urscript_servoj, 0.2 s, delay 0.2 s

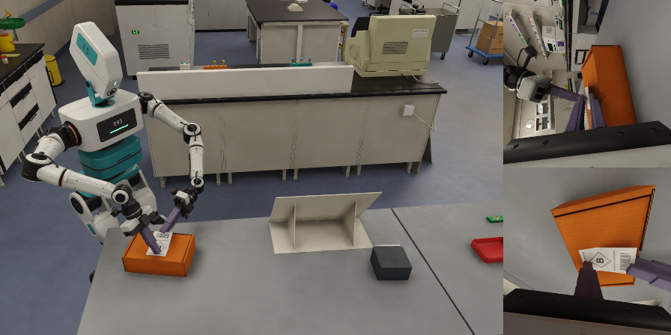R joints 107 43 -124 86 -91 46 36, 633 -266 96, 44 8 -89, -17 99 0, 0. L joints 74 7 -103 53 1 32 -10, 585 -181 104, 15 -95 -26, -14 24 -96, 12. Torso joints 309. Base. Camera 1527 -902 1164, -48 68 -55, 81 58 1
servoj([1.8613, 0.7418, -2.1694, 1.4941, -1.5917, 0.8005, 0.6264]) # right
rq_move(255) # right
servoj([1.2855, 0.1234, -1.7912, 0.9184, 0.0166, 0.5558, -0.1805]) # left
rq_move(231) # left
set_torso([0.309])
set_base([0.000, 0.000, 0.0000])

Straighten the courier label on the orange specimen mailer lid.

servoj([1.8495, 0.7374, -2.1723, 1.4847, -1.5871, 0.7984, 0.6207]) # right
servoj([1.3235, 0.2632, -1.8181, 1.1251, 0.0028, 0.4915, -0.1560]) # left
set_base([0.000, 0.000, 0.0002])
